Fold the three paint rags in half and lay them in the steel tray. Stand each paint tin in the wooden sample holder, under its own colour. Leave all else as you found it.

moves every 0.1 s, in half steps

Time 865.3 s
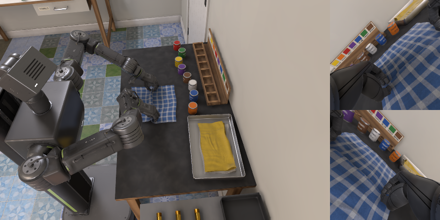C552 R470749430502600500600498503000t513537599i515548603m503552602r489554603l477555592e459676360 L469749478502600500400502498010t513471602i517450604m503447604r490445602l477442592e379683507

Rt504523487i501477491m500495500r500494500l500494500 L498506499m500502502l500505500
R498508499t504524486i500477490m500496500r500495500l500495500 Lm500503501r500506500l500505500
Rt504526484i499476489m500495499r500496499l500495500 Lm500504501r500506500l500505500
R497508500t504527483i498474488m500494498r500495499l500496500 Lm500504501r500506500l500505500
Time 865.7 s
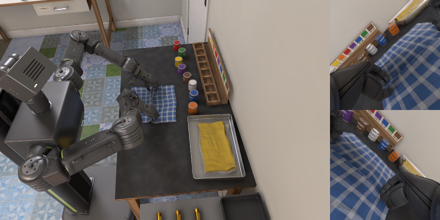C552 R470748430503600500600497502000t514538600i518546605m504549603r489547602l476548592e459676360 L470748478503600500400503498014t513474603i518444605m503449605r489453603l477449592e380683507

Rm500493498l501496500 L496510499t501490498i500505499m500502499r500498500l500500499
Rt504528482i497473487r500497500 Lt503474490i499515496m501506497r500497499l500499500
R497508500i497473486m501493498r500497500l500497500 Lt506462478i499522491m501511494
R499508502t505528482i496472485m501492497r500497500l500497500 L498506499t505468480r500500499l500501500
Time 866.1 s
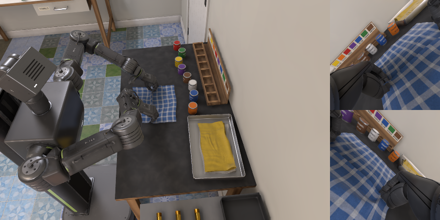C552 R470748430503600500600497502000t513540600i518545606m503548604r489543602l477544592e459676360 L469749478503600500400503499000t514462600i518452603m504452603r489452602l477450592e379683507

Rr500497500l500497500 Lt504474483i499516493m500510496r500501500l500502500
R497506500t505528481i496472484m500491496 L497506497r500502500
Rr500498500l500498500 Lt504475484i498517493m501509497r500502501l500502500
Ri495471484 Li499518492m502509496r500503500l500502500
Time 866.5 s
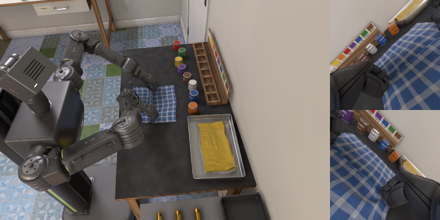C552 R470748430502600500600498502000t513541600i519545606m504548604r489540602l477541592e459676360 L469749478503600500400503498000t514460599i518451604m502455603r489453602l477452592e379683507

R497508500m501490495r501498500 Lt504475483i499519492m501510496l500502500
Rt506528481 Lt505474483r500502500l500502500
hold
R498508499 L499508502t505473482i500520491m503510496r500501500
